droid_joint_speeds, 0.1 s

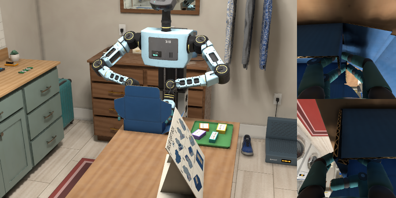R joints 46 40 -78 111 20 -70 -19, 492 -98 902, 57 8 -82, -10 99 2, 9, tips 19 -15 132, 19 10 127, -19 -19 83, -19 -49 131. L joints 56 43 -89 115 31 -75 -9, 458 124 900, 46 0 -89, -2 100 0, 0, tips 18 -6 122, 19 -19 128, -19 -7 127, -19 7 127. Torso joints 787. Base. Camera 2437 725 1842, -88 -31 -36, -33 94 -1

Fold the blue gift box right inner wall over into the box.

[-0.03, 0.05, 0.02, 0.03, 0.02, 0.08, 0.00, 0.99, -0.003, 0.026, -0.011, 0.000, 0.000, 0.000, 0.000, -0.015, -0.006, 0.000, 0.000, 0.000, 0.00, 0.00, 0.00, 0.01, -0.01, 0.00, 0.01, 1.00, 0.000, 0.000, 0.000, 0.000, 0.000, 0.000, 0.000, 0.000, 0.000, 0.000, 0.000, 0.000, 0.001, 0.000, 0.000, 0.00]
